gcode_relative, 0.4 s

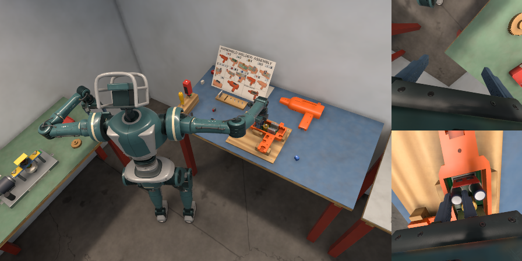R 233 -674 76, 0 0 -100, 86 -50 0, 21. L 299 387 154, 1 0 -100, 1 100 0, 110. Base. Camera -830 -514 1471, 59 14 -80, 7 -99 -12

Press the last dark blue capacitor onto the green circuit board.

T1 G91 G1 X-0.4 Y0.2 Z-8.6 A0.0 B0.0 C0.0 S0.0
